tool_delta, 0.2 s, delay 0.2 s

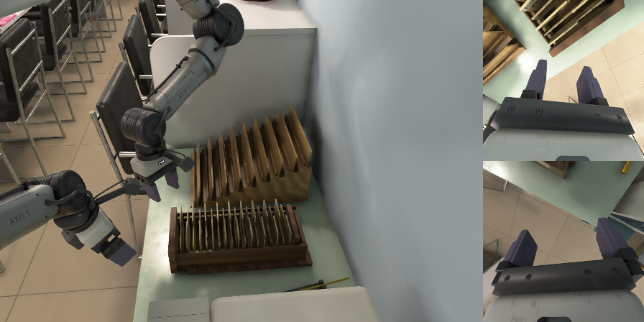R -247 582 494, 29 92 26, 65 0 -76, 94. L -183 615 684, 15 99 -8, -64 4 -77, 48. Base. Camera 780, 1 61 79, 100 -1 0

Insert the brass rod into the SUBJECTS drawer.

R521534526497494508462 L500500500 B500500500
